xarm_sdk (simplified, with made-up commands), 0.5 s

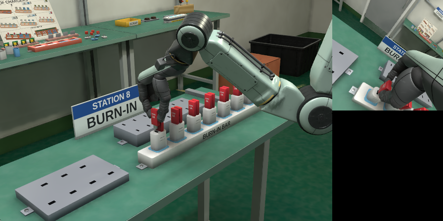R 565 110 137, 0 0 -100, 93 -37 0, 9, tips 19 36 148, 21 73 150, 8 54 76, -14 51 67. Camera 119 976 540, 40 -84 -38, -91 -42 -3
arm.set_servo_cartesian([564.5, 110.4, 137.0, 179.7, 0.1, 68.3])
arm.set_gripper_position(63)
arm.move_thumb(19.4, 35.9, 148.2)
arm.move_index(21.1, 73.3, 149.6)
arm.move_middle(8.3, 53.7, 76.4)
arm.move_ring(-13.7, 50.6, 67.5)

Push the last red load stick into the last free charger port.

arm.set_servo_cartesian([564.0, 108.5, 131.3, 179.9, 0.2, 68.7])
arm.set_gripper_position(0)
arm.move_thumb(21.2, 51.3, 143.9)
arm.move_index(23.5, 58.3, 144.6)
arm.move_middle(8.3, 53.7, 76.3)
arm.move_ring(-13.7, 50.6, 67.4)
